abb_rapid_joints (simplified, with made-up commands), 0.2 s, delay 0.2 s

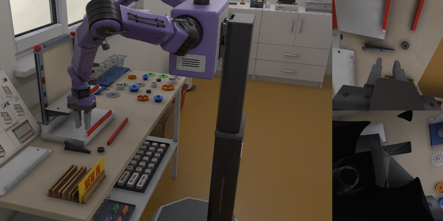R joints 115 10 54 86 -60 -67 89, 572 -23 1007, 29 -1 -96, -1 -100 1, 11. L joints 125 50 21 116 -71 -52 -26, 421 300 881, 0 0 -100, -100 0 0, 27. Torso joints 823. Base. Camera -199 1437 1521, 23 -88 -41, -96 -27 3
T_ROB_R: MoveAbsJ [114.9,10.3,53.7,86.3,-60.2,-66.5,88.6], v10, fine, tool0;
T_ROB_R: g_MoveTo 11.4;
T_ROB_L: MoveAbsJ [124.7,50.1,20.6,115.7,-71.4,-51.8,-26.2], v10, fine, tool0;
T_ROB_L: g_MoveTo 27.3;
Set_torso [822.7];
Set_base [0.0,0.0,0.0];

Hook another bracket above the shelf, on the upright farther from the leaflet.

T_ROB_R: MoveAbsJ [114.3,10.0,53.8,84.7,-59.8,-66.7,87.4], v40, fine, tool0;
T_ROB_R: g_MoveTo 0.0;
T_ROB_L: MoveAbsJ [124.7,50.0,20.6,115.6,-71.4,-51.8,-26.3], v10, fine, tool0;
